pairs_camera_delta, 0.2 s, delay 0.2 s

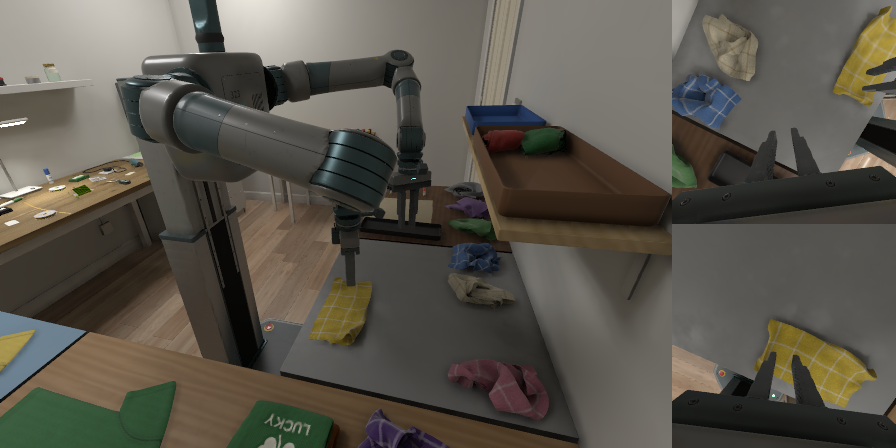R 41 153 914, 6 89 46, 3 46 -89, 29. L 223 -1 1007, 4 92 40, -94 18 -30, 27. Camera 1377, -5 -89 -46

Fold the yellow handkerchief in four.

R: position x=-10 y=+14 z=-42 rotation rx=-1.1 ry=-15.4 rz=-7.9 | L: position x=-30 y=+36 z=-16 rotation rx=-4.2 ry=+7.8 rz=+4.8 grip=-8
